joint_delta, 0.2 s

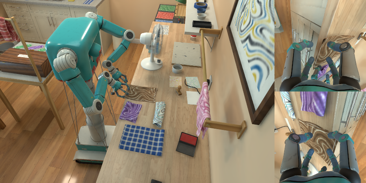R joints 25 20 -79 116 -18 -96 -45, 330 -66 959, 71 0 -70, -44 78 -45, 55, tips 0 -34 123, 34 0 124, 0 34 123, -34 0 124. L joints 66 18 -115 119 12 -87 7, 301 52 945, 60 -14 -79, 54 80 27, 51, tips 0 32 123, 32 0 123, 0 -32 123, -32 0 123. Torso joints 648. Base. Camera 507 -1156 2011, -6 72 -69, 100 7 -1

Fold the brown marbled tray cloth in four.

R478492472484470506519501i499500500m500500500r501500500 L511483448486461495483502t500501500i501500500m500499500r498500500
